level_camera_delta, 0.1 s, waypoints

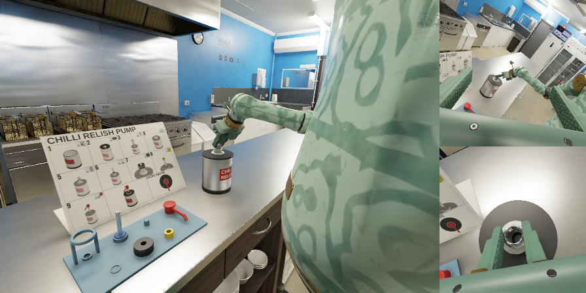R 2 224 817, -39 78 48, 78 1 63, 26. L -259 -134 226, 31 7 95, 90 -35 -26, 110. Base. Camera 422, 1 28 96, 100 -3 0

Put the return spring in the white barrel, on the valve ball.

R500503499500500500494 L500500500 B500500500
